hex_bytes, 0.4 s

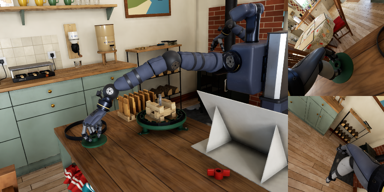R 583 246 1871, 0 100 0, -56 0 83, 96, tips 15 -12 123, 21 106 124, 4 106 125, -13 107 122, -28 104 102. L -265 474 928, 1 100 0, 83 0 55, 26, tips 15 -27 124, 25 -67 125, 6 -69 125, -10 -42 56, -22 -42 51. Base. Camera 560, -2 30 95, 100 7 0

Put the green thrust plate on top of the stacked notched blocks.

8028067B18008008000008008008008008008008008008008008008008008008008028067B9800800800E2E800800800800800800800800800800800800800800800800800800
